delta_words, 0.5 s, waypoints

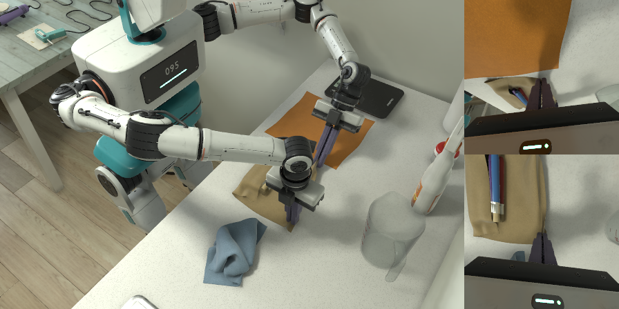R 130 907 610, 5 100 6, 79 0 -61, 2. L 220 902 793, -33 83 -44, 80 0 -60, 4. Base. Camera 1837, -2 74 68, 100 3 0

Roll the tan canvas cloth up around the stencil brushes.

R near 1 open 22 L away 1 tipaway 0 close 1 B500500500
